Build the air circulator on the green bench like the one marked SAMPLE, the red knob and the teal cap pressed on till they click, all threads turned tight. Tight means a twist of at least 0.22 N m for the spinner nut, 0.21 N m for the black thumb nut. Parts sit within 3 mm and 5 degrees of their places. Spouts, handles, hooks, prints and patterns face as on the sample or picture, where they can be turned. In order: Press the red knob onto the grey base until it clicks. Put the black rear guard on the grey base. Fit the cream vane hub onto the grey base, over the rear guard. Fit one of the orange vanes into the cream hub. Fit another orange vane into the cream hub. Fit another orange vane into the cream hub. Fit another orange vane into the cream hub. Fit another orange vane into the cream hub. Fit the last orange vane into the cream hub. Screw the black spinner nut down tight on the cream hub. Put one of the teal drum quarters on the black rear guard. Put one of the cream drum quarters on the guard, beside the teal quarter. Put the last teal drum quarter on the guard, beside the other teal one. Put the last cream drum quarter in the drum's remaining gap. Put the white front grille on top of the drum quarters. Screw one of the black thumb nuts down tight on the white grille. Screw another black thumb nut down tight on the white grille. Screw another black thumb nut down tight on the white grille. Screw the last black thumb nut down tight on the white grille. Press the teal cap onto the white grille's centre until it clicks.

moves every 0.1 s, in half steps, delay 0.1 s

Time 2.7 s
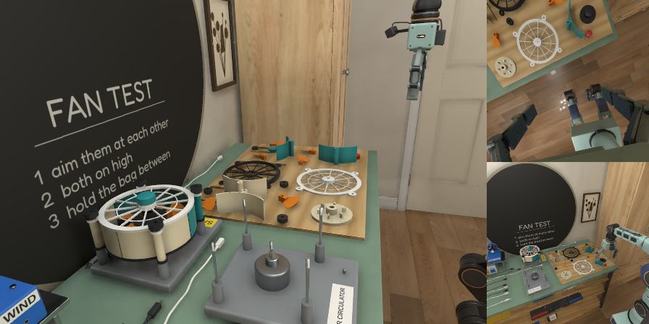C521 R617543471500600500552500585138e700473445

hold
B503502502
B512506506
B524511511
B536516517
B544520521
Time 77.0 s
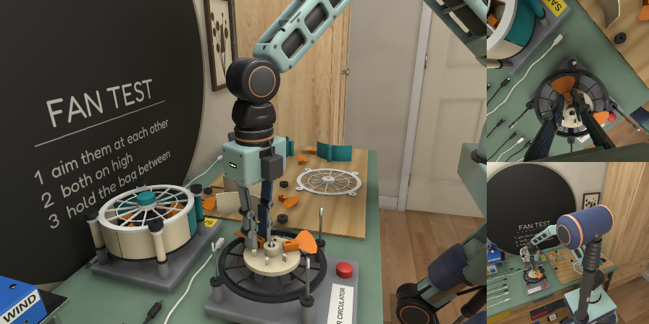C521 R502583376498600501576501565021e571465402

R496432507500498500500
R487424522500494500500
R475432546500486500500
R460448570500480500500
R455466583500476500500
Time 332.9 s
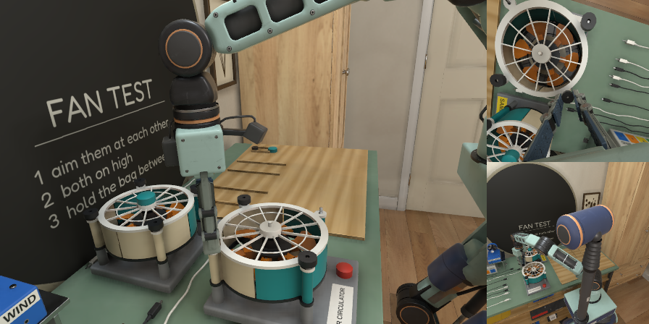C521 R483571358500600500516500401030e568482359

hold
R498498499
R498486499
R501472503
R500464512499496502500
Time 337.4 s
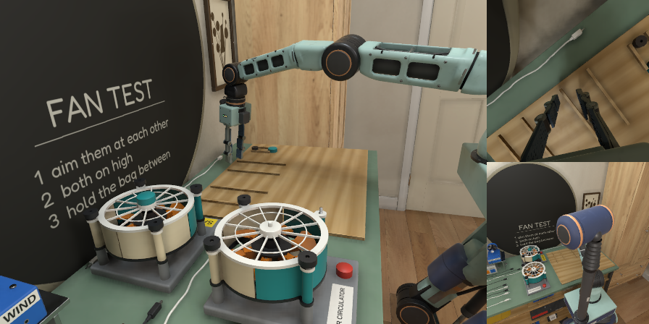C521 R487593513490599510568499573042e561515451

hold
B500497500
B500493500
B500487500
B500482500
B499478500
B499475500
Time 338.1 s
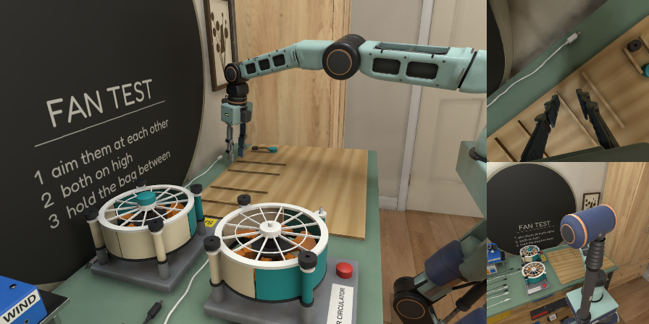C521 R490593520491599510568499573042e564515458

B500471500
B500468500
B499466500
B499465500
B500464499
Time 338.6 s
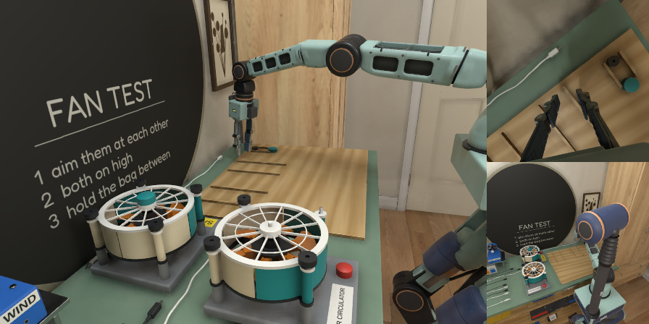C521 R497593537490599510568499573042e571515474

B500464499
B499464500
B499466500
B500469500
B500472500
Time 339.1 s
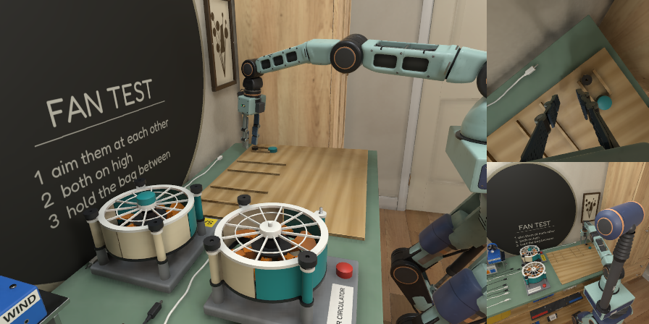C521 R504593555490599510568500573042e578515492

B500475500
B499480500
B499484500
B500488500
B500493500
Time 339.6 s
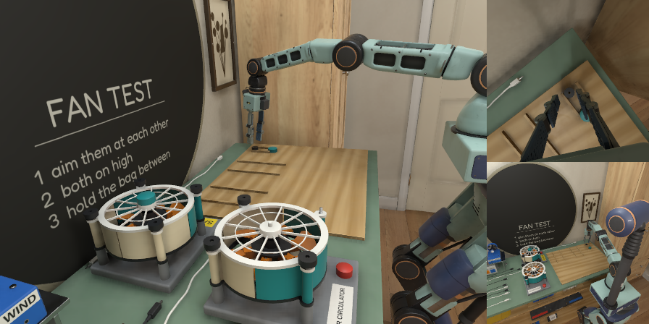C521 R508593565490599509568500573042e581515502

hold
hold
hold
hold
hold
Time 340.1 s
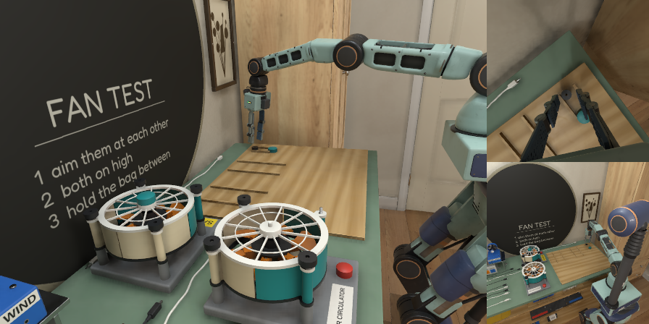C521 R508593565490599510568500573042e582515503

R498504496
R495510492
R495512492
R497510498
R500506500
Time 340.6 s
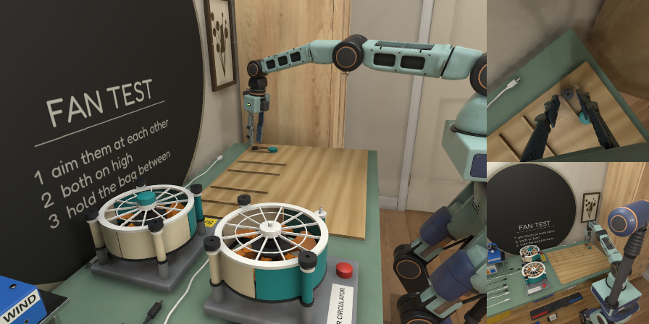C521 R507595564490599510568499573042e581516502

R502506501
hold
hold
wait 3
R498500499
hold
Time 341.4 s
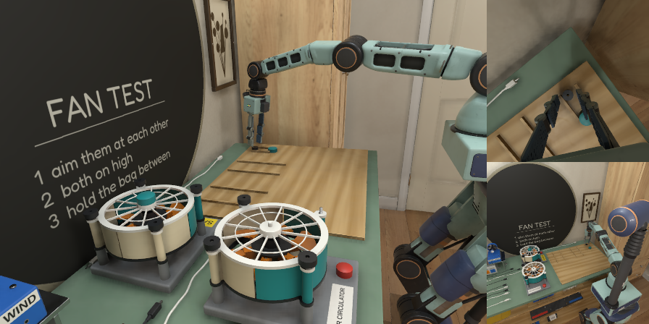C521 R507596564490599510568500573042e581516502

R499500497
hold
hold
hold
R499508502
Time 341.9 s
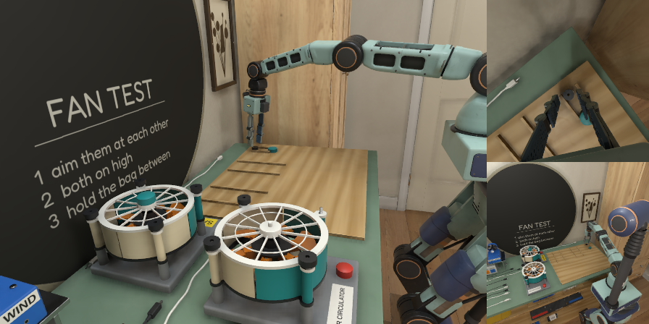C521 R507596564490599510568500573042e581515502

R499516502
R502518501500498500500
R500514500
R500508500
R500506500
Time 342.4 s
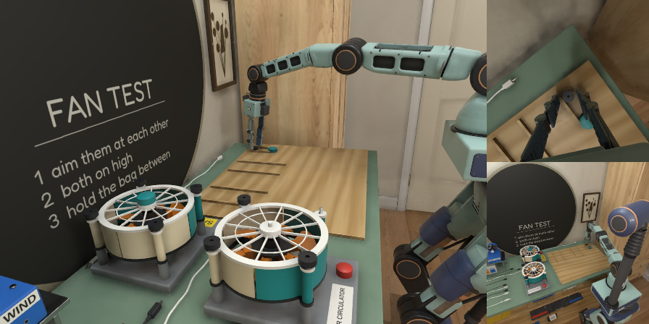C521 R507600564490599510567499574042e581518502

R500502500
R500500500500500500460
R500500500500500500460
R500500500500500500460
hold
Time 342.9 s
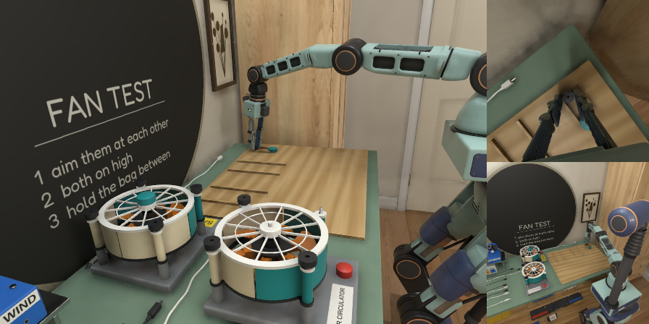C521 R507600564490599510567499574026e581518502

hold
hold
hold
hold
R500486500
R501472498
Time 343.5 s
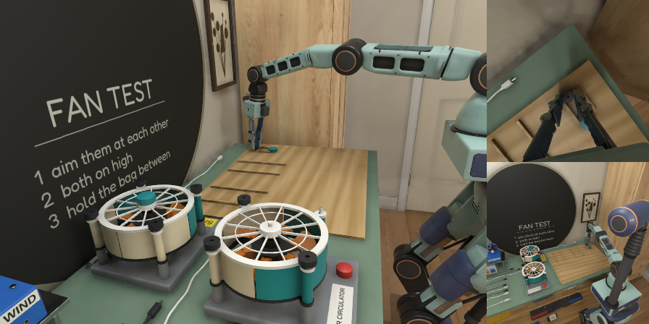C521 R507600564490599509568499574026e581517502

R503460483501490498500
R504460463502474497500
R507458434504456493500
R511458411505440491500
R514460399506432490500
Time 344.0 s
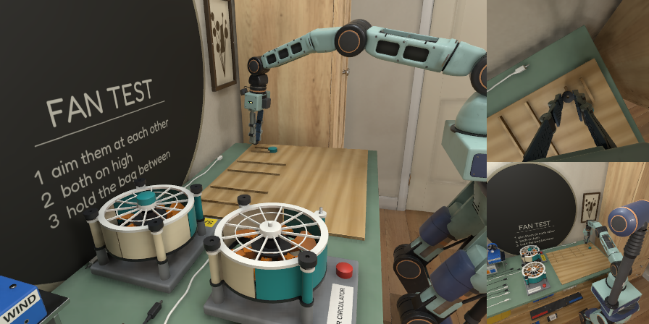C521 R508589553491599510547496588026e582495493

R516466395504428489500
R515472397503428488500
R515472397503428488500
R515472397503430488500
R515474394503430488500
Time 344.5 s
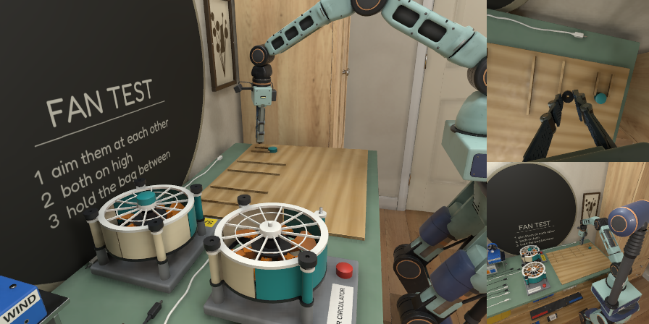C521 R512580525494599510479489597026e588475479

R514476396502428489500
R515478394502428489500
R515476394502428489500
R515478394502428489500
R514480396500428488500
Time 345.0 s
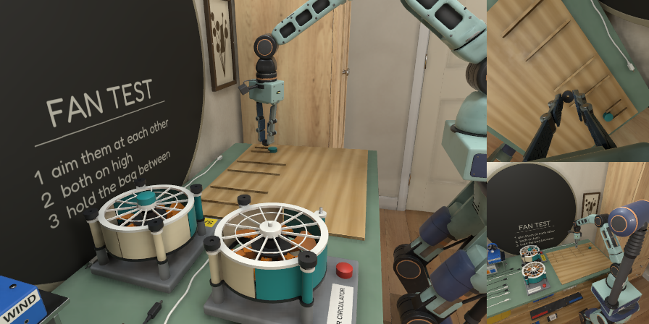C521 R516574496497599510421492561026e594464469

R515480394500426488500
R516480393499426490500
R516480395499428490500
R514480396497428489500
R513482393497426489500
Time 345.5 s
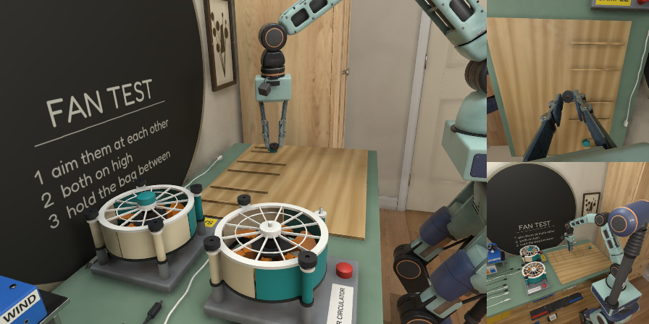C521 R520568466500600509400501494026e598460462

R515484394497428489500
R517484394497426489500
R515484394496426491500
R514484392496426491500
R515486394495428490500
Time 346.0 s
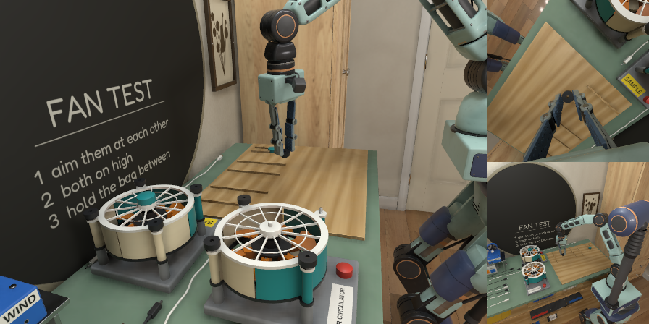C521 R524563437504600509429509431026e596460456

R515488394495426490500
R516490393495426490500
R516490393493426491500
R514492392492426490500
R514494392492426490500
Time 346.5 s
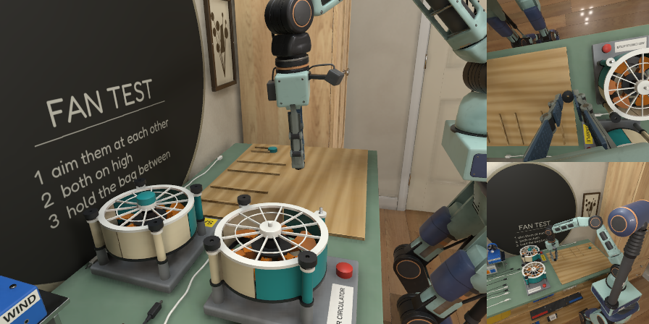C521 R528560407508599508492509401026e590466447

R515500394492428490500
R516506400492430493500
R510514425494448494500
R508520449495464497500
R502522478497484498500
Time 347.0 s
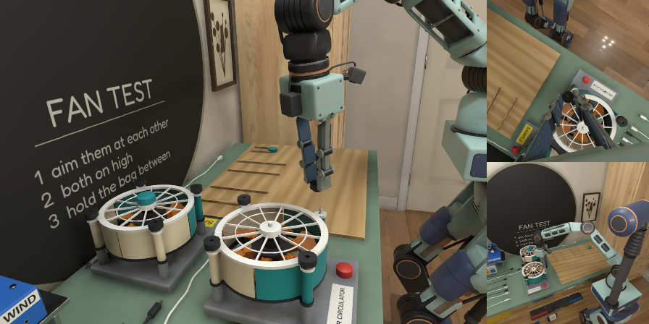C521 R531562382511599509551502414026e583475437

R500518496498496499500
R500512500
R500506500
R500502500
hold
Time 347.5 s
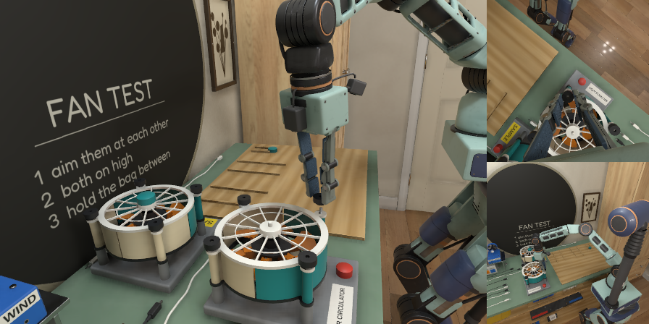C521 R531565380511599508555501416026e582477436

hold
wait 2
R502504501501500503500
R503510502
R502512501
R500512500
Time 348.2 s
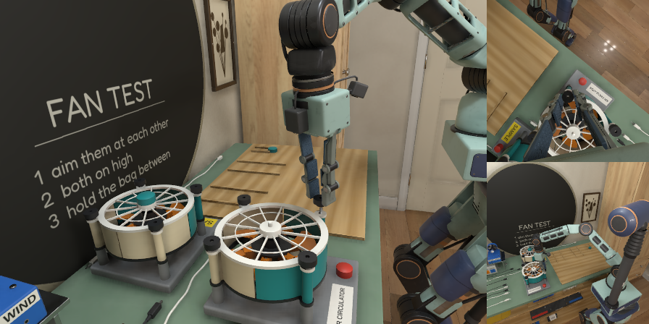C521 R532567381510599508555502416026e582476437

R500510500
R500510500
R500510500
R500508500
hold
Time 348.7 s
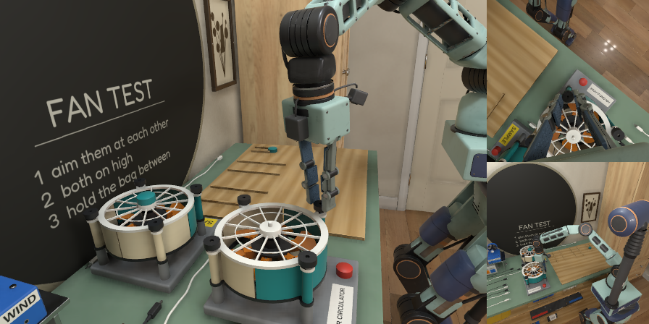C521 R531569381510599508555502416026e582477437

hold
R500504500500520500500
R500504500500544500500
R499504502500574500500
R499504502500598500500
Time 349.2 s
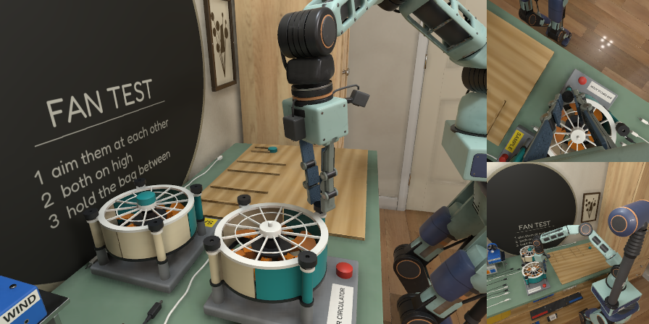C521 R531569381511599506534502406026e583476437

R499502502500612500500
R499502502500614500500
R499502502500614500500e530466497
R500502500502614501500
R500502500502614501500
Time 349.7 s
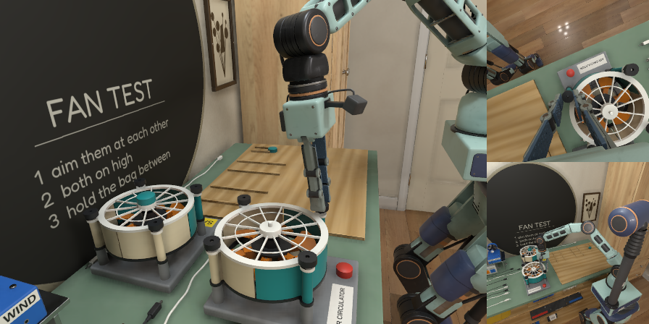C521 R531570381510599493434501425026e589468437

R502502501502614501500
R502502501500616500500
R501502498500612500500
R501502498502614501500
R501502498501614498500
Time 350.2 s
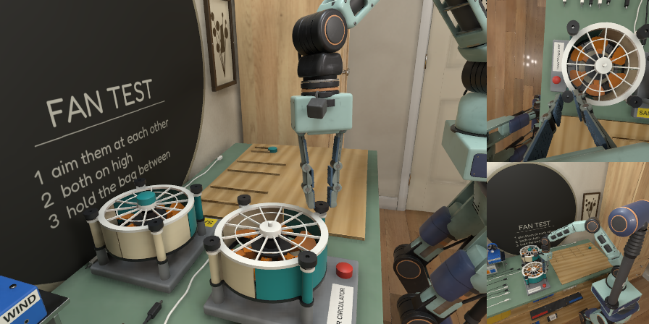C521 R532569382498599488403500523026e600460432

R501504498501614498500
R501504498500614500500
R501504498500614500500
R499502497500616500500
R499502497500614500500
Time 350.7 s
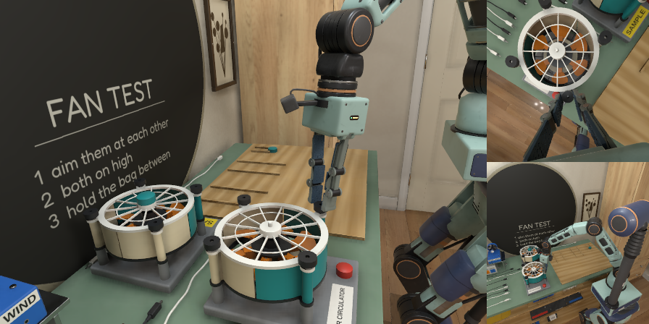C521 R533569381488599496475501597026e608458420

R499502497500614500500
R499502497498612499500
R498502499500614500500
R498502499500616500500
R498502499500616500500
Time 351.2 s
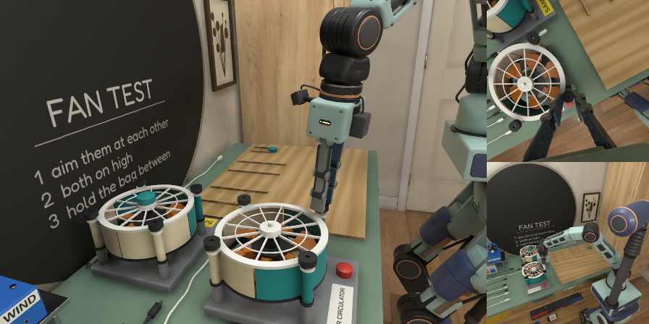C521 R532569380491599509575501566026e610464408

R498502499499614502500
R498502499499614502500
R497502501500614500500
R497502501502614501500
R497502501502612501500
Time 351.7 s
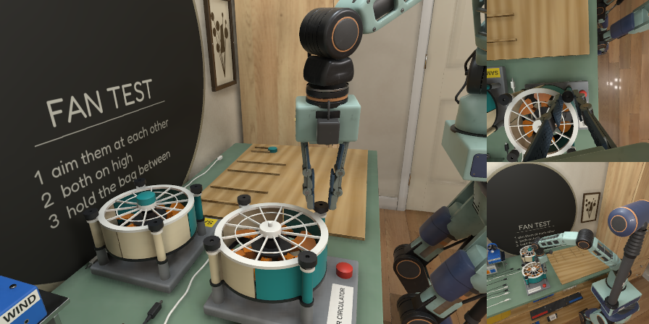C521 R532569380504599511593501464025e607472400

R497502501500608500500e494522482
R497502501502586501500
R500502500502558501500
R500502500499530502500
hold
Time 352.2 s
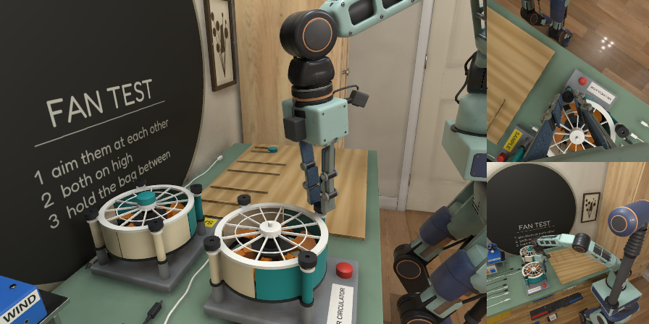C521 R531569380511599505541501409025e605475397

hold
R498502499500500500513
hold
hold
hold
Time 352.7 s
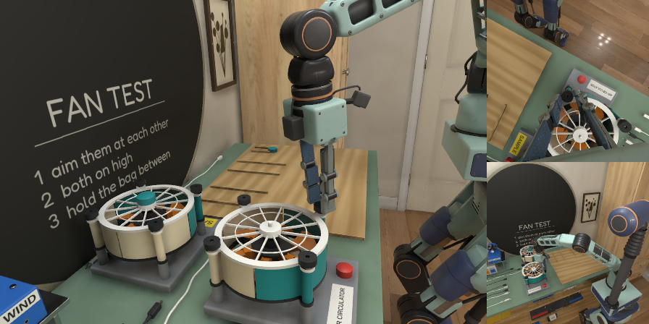C521 R531569380511599505539501408039e605475397

R502500501500496500500
R500500500498480499500
R500500500497458498500
R500500500492428498500
R500500500488402497500
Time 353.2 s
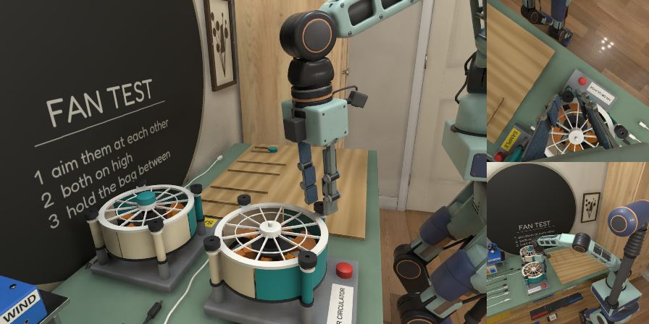C521 R531570380510599506566498425039e605474399

R501500503487388499500
R502502501488384500500
R503504499487384502500
R500504500489384503500
R499502502491386504500
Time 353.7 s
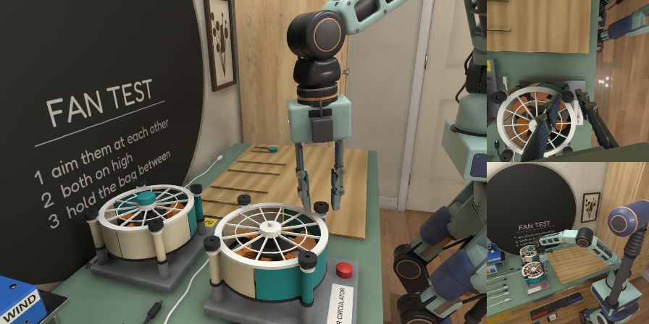C521 R532570381505600503599495514039e604468408

R500502500493386503500
R502502501495386504500
R502502501496386502500
R500500500497386501500
R500502500500384500500
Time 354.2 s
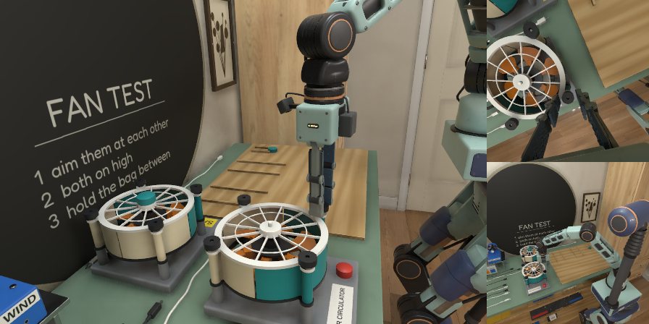C521 R532571381500600500523500597039e602464416

R500500500500384500500e490498520
R500500500500386500500
R500500500500384500500
R499500502500384500500
R500500500500384500500
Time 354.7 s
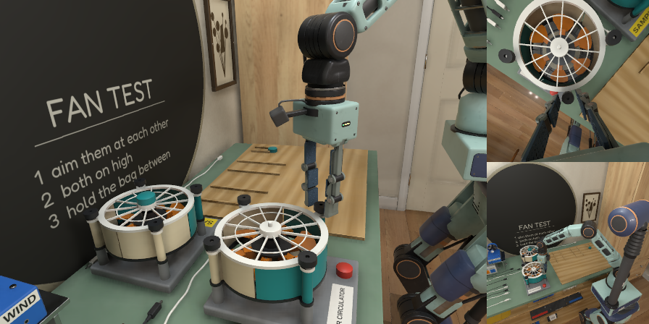C521 R532571381499600500423499564039e599464423

R500500500501386498500
R500500500501386498500
R500500500500386500500
R502500501500386500500
R500500500500384500500
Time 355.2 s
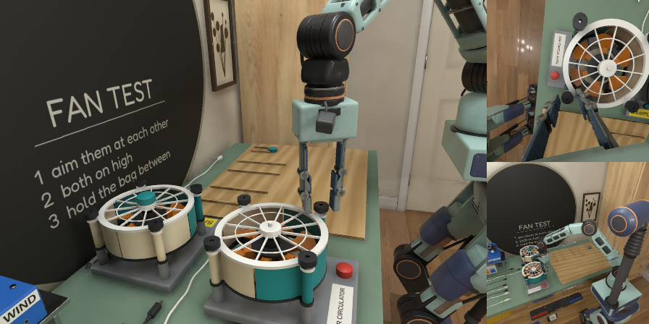C521 R532571381499600501408500461039e594465430

R500500500500386500500
R500500500500386500500
R500502500500384500500
R500500500500386500500e486510520
R500500500501386498500
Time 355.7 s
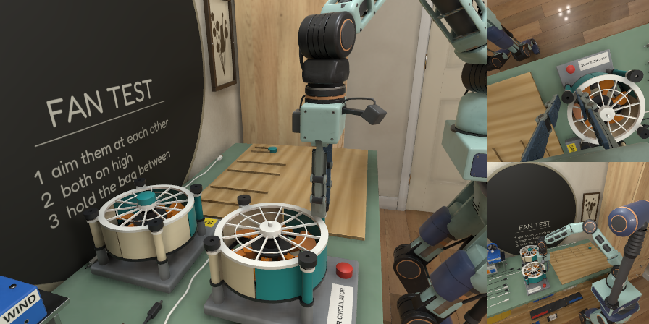C521 R532571381499600501482500402039e590468437

R500500500500390500500
R499500502500406500500
R500500500500428500461
R499500497500460500500
R500500500500486500500
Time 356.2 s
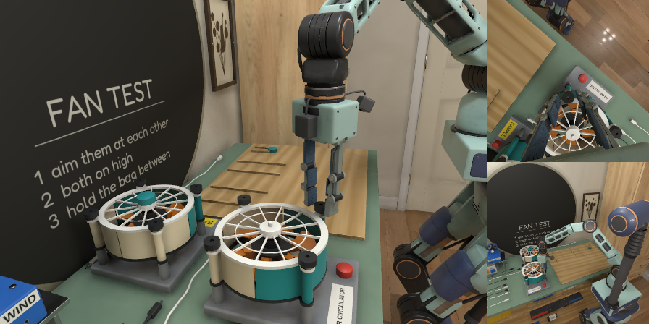C521 R532571381499600501563501422039e586471442

hold
hold
hold
hold
hold
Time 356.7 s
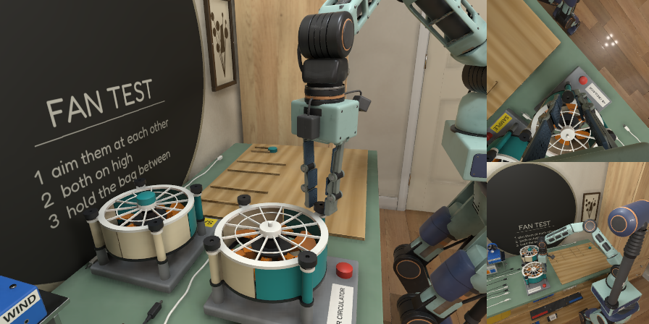C521 R532571381499600501565501424027e586471442

hold
hold
hold
hold
R500500500500520500500
R500500500500546500500
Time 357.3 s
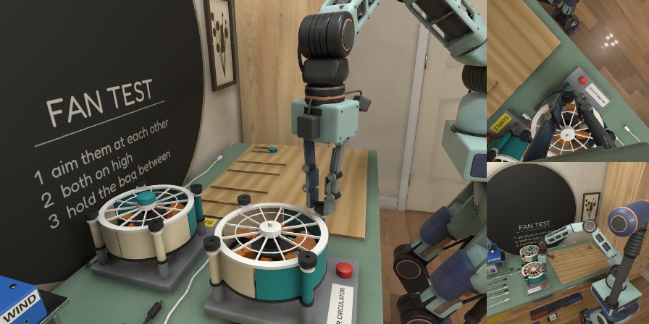C521 R532571381499600501561501420026e586470441

R500500500500576500500
R500500500500600500500
R500500500500610500500
R500500500500614500500
R500500500500614500500
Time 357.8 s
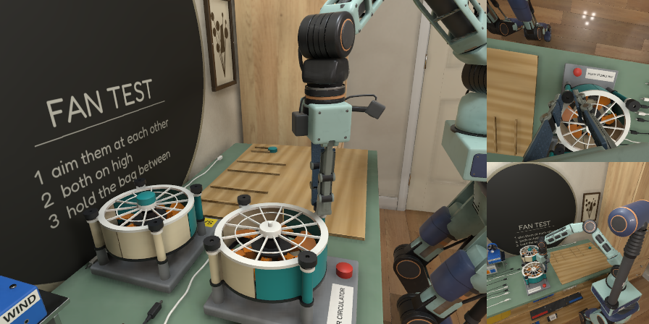C521 R532571381500600501484501401026e590467435

R500500500499616502500
R500500500499614502500
R500502500499616502500
R501502498499614502500
R501502498499616502500
